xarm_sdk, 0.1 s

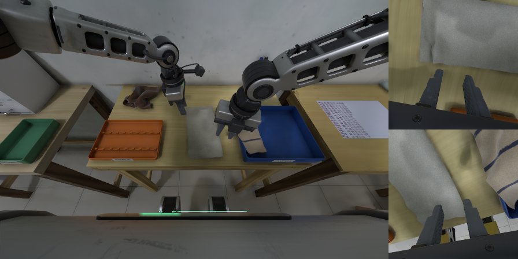R 340 -102 79, 3 14 -99, -21 -97 -14, 32. L 461 42 74, 0 -16 -99, -100 1 0, 32. Base. Head 0 56. Camera 111 0 445, 56 0 -83, 0 -100 0
right.set_servo_cartesian([340.4, -102.1, 79.0, -171.9, -0.2, -12.1])
right.set_gripper_position(244)
left.set_servo_cartesian([461.5, 41.9, 73.7, -179.8, -9.3, -90.4])
left.set_gripper_position(250)
base.move(0.0, 0.0, 0.0)
head.move(-0.1, 56.1)

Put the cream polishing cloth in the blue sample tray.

right.set_servo_cartesian([348.5, -110.5, 79.9, -170.3, -1.0, -2.6])
left.set_servo_cartesian([453.5, 42.0, 74.7, -179.8, -10.0, -90.3])
head.move(-0.2, 56.0)
